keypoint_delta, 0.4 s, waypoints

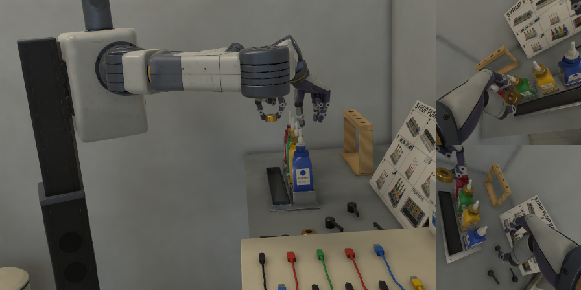R 229 314 1365, 0 100 0, 76 0 65, 49, tips 15 15 124, 24 79 125, 6 79 125, -10 40 66, -21 39 59. L 143 345 1608, 0 100 0, -98 0 -17, 31, tips 14 -23 124, 24 -69 125, 6 -68 125, -10 -42 56, -22 -42 51. Base. Camera 587, -2 26 97, 100 9 0

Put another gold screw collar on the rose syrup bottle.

R500500500504500502497500497t500500500i500500500m500501500r500500500l500500499 L577482590518500493482500509t502486497i499509498m500506499r500500500l501501501 B500500500
